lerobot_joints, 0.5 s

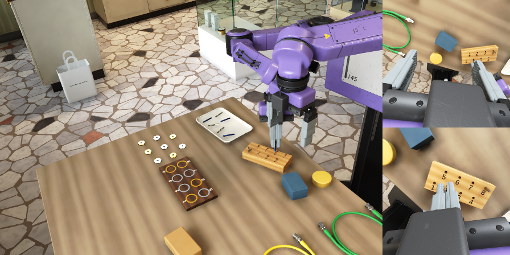R joints 89 38 98 110 55 101 171, 480 -55 79, 17 19 -97, 77 -64 0, 4. L joints 140 0 36 61 10 -103 63, 567 68 236, 0 0 -100, 0 -100 0, 94. Torso joints 621. Camera 1116 541 778, -41 -70 -59, -81 57 -10
{"right_j1.pos": 89.4, "right_j2.pos": 38.1, "right_j3.pos": 97.9, "right_j4.pos": 110.2, "right_j5.pos": 55.4, "right_j6.pos": 100.7, "right_j7.pos": 170.9, "right_grip.pos": 4, "left_j1.pos": 140.2, "left_j2.pos": 0.5, "left_j3.pos": 36.1, "left_j4.pos": 61.1, "left_j5.pos": 9.7, "left_j6.pos": -103.3, "left_j7.pos": 63.2, "left_grip.pos": 100, "t1.pos": 620.7}

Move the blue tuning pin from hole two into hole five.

{"right_j1.pos": 89.6, "right_j2.pos": 32.4, "right_j3.pos": 97.2, "right_j4.pos": 103.2, "right_j5.pos": 55.0, "right_j6.pos": 100.0, "right_j7.pos": 170.0, "right_grip.pos": 0, "left_j1.pos": 140.3, "left_j2.pos": 0.4, "left_j3.pos": 36.1, "left_j4.pos": 61.2, "left_j5.pos": 9.7, "left_j6.pos": -103.3, "left_j7.pos": 63.3, "left_grip.pos": 100, "t1.pos": 620.7}
